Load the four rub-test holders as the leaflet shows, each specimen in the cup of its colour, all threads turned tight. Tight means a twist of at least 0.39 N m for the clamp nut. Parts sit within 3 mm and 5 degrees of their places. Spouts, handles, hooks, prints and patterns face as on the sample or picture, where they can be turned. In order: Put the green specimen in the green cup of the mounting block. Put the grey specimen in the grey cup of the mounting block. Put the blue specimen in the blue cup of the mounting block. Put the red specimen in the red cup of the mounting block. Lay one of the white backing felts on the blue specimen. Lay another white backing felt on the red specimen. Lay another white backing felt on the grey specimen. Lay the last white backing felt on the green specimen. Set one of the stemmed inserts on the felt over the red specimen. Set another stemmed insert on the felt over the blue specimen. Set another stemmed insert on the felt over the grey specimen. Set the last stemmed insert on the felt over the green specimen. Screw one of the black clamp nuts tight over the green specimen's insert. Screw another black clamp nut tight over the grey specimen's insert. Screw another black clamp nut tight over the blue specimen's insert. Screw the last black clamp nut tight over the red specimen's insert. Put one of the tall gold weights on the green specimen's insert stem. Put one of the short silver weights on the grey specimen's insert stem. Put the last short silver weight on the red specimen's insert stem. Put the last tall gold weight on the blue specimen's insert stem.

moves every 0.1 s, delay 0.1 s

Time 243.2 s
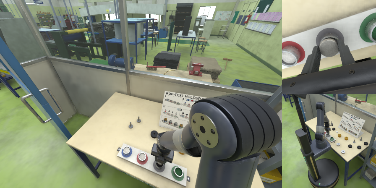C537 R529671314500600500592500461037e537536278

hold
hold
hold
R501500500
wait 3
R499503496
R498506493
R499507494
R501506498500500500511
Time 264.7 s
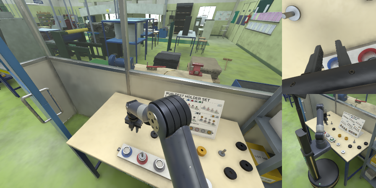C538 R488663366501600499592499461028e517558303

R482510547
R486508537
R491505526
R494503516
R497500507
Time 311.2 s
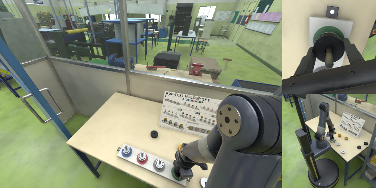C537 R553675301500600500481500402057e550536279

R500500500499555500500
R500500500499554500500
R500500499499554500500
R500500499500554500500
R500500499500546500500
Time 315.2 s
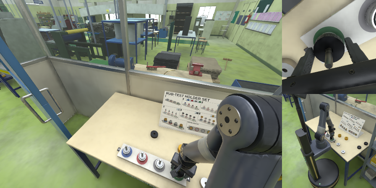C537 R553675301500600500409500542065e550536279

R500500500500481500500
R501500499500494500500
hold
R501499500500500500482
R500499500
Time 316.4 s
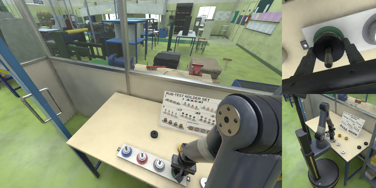C537 R553675301500600500416500554057e550536279

R500500499500551500500
R500500499500555500500
R500500499500555500500
R500500499500555499500
R500500500500555499500
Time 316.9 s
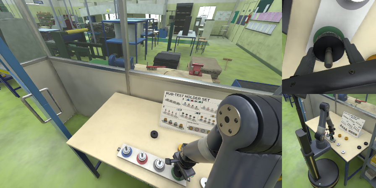C537 R553675301500600500491500600057e550536279

R500500500500554500500
R500500500500555500500
R500500500500555500500
R500500500500555500500
R500500500500554500500
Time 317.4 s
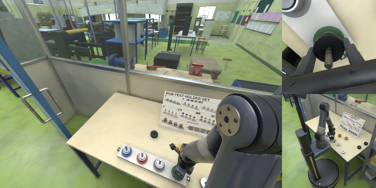C537 R553676301500600500581500559057e550536279

R500500500500554500500
R500500500500554500500
R500500500500554500500
R500500500500554500500
R500500500500555500500
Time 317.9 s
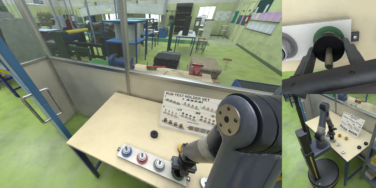C537 R553676301500600500592500461057e550536279

R500500500499554500500
R501500500499554500500
R501500500499554499500
R501500500499555499500
R501500500499554499500
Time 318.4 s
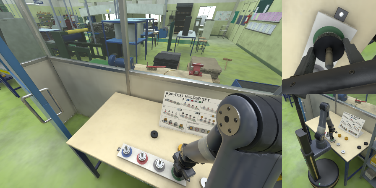C537 R553676301500600501514501401057e550536279

R501500500499554499500
R501500500499554500500
R501500499499555500500
R500500499499555500500
R500499499499553500500
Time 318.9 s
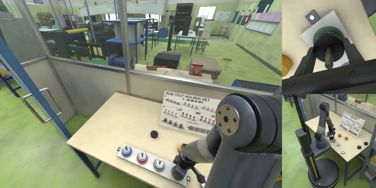C537 R553676301500600500422500438057e550536279

R500499499500545500500
R500499499500535500510
R500499499500519500508
hold
hold
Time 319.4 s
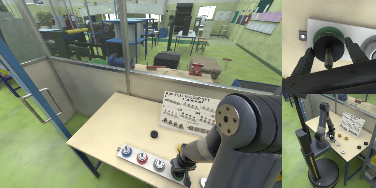C537 R553676301500600500400500495067e550536279

R501500500500497500500
R501500500500483500500
R500500500500468500500
R500500499500456501500
R501500499500448501500
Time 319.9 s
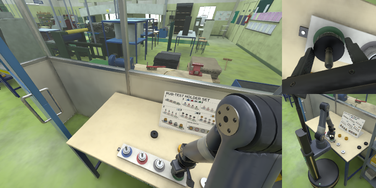C537 R553676302500600500407500463065e550536279

R501500499500446500500
R500500500500445500500
R500499500500445501500
R500499500500446501500
R501500499500445500500
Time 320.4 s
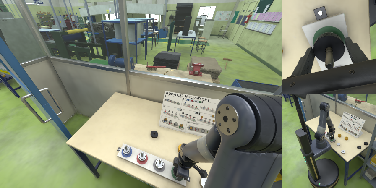C537 R553676302500600500484500401065e550536279

R501500499500445500500
R500500499500445501500
R500500500500446501500
R500500500500445500500
R501499499501446500500
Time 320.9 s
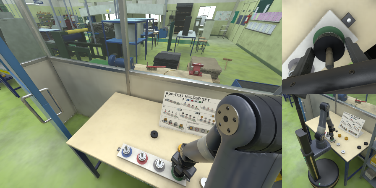C537 R553676302500600500577500436065e550536280

R501499499500445501500
R500500500500446501500
R500500500500444500500
R501500499500445500500
R501499499500445500500
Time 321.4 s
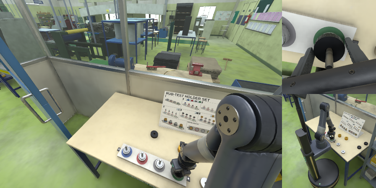C537 R553676301500600500594500534065e550536280

R500499500500446500500
R500500500500446501500
R500500500500446501500
R501500499501445500500
R500500499501445500500
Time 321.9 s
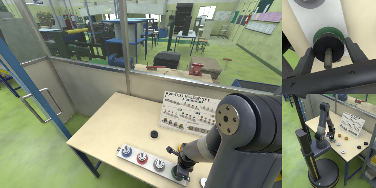C537 R553676302500600500519500598065e550536279

R500500499500445500500
R501499500500444500500
R501499500500445501500
R500500500500447501500
R500500499500455500500
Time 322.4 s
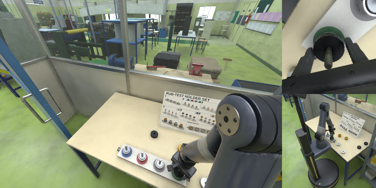C537 R553676302500600500425500566065e550536280

R501500499500465500500
R501500499500481500500
hold
R500499500
R500499500500501500482
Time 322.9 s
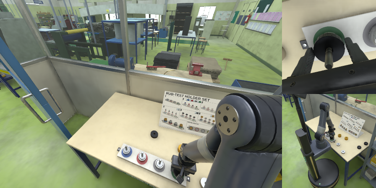C537 R553676301500600500404500529065e550536279

hold
hold
hold
hold
hold
R500500499500516500500
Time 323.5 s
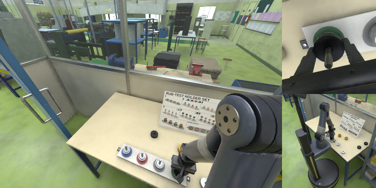C537 R553676301500600500405500530057e550536279

R500500499500533500500
R500500499500544500500
R500500499500551500500
R500500499500554500500
R500500499500553499500
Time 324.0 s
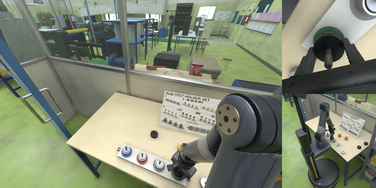C537 R553676301500600500458500591057e550536279

R500500500500555499500
R500500500500554500500
R500500500500554500500
R500500500500555500500
R500500500500555500500
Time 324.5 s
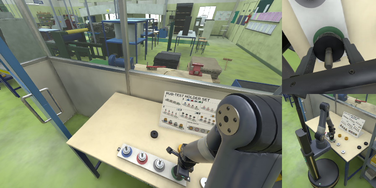C537 R553676301500600500555500583057e550536279

R500500500500493500500
hold
hold
hold
hold
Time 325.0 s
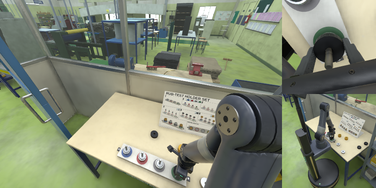C537 R553676301500600500550500586057e550536280

R501499499500505500500
R501499499500509500500
hold
R500500500500504500500
hold
hold
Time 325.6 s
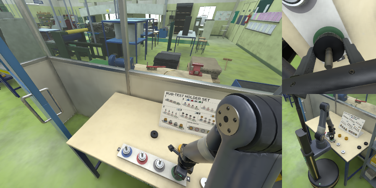C537 R553676301500600500557500582057e550536279

R500500499500508501500
R501500499500513501500
R501500499500512500500
R500500499500511500500
hold
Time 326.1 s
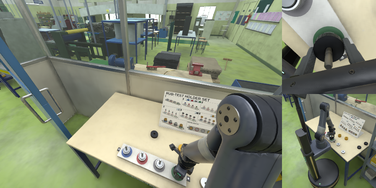C537 R553676301500600501567500575057e550536279

hold
R501500499500503500513
hold
hold
hold
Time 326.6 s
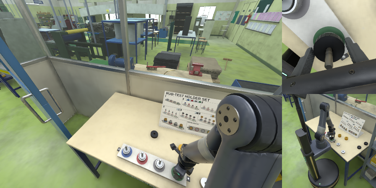C537 R553676301500600501570500572070e550536279

R501497500
R501489500499503500500
R504480499499507500500
R517475496500511500500
R532477493500514500500
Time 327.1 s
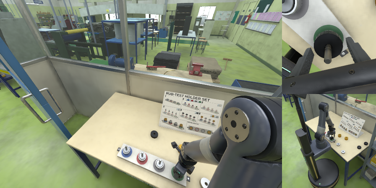C537 R555670301500600500575500566070e551532269

R546488491500515500500
R554499490500515500500
R559506490500516500500
R559509492500516499500
R560510496500515499500
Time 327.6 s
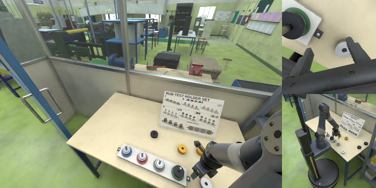C537 R582667296499600500591501541070e564533266

R559510500499515499500
R560510504499516499500
R559509508500516499500
R559509512500515499500
R558508514500515500500
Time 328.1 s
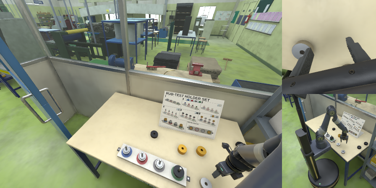C537 R614672297499600500599501513070e583541271

R557508515500515500500
R557508516500515499500
R556507516500515499500
R555506515500516499500
R548506513500516499500
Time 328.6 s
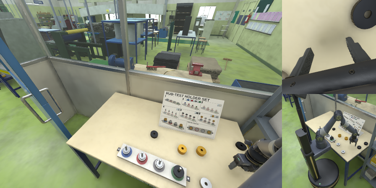C537 R646675305499600500599501484070e600555276

R539505511500515499500
R526503508500511499500
R516501504500508500500
R507500502500505500500
R501500500
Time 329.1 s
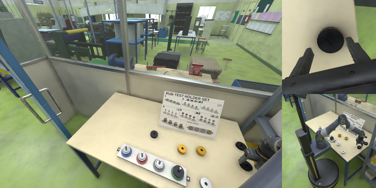C537 R662678309499600500593501462070e608563278

hold
hold
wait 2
R498499499
hold
hold
